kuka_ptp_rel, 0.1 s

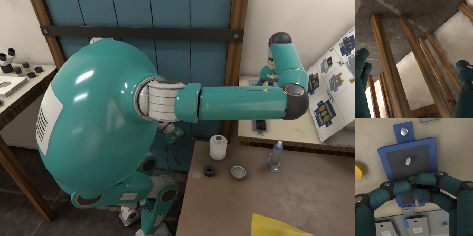R joints 107 67 -58 94 -90 98 103, 572 -216 781, 1 1 -100, -62 78 1, 4, tips 0 -13 131, 12 12 132, -12 5 130. L joints 22 25 -42 114 17 -47 -139, 310 -29 457, 32 -62 -72, 92 2 40, 126, tips 0 75 145, 12 -74 147, -12 -74 147. Torso joints 273. Base. Camera -152 -727 1353, 39 67 -63, 84 -53 -5

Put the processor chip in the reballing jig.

R: GRIP(8.3)
R: SET_thumb({thumb_x 0.0, thumb_y -1.1, thumb_z 0.0})
R: SET_index({index_x 0.0, index_y 2.0, index_z 0.1})
R: SET_middle({middle_x 0.0, middle_y 1.8, middle_z -0.1})
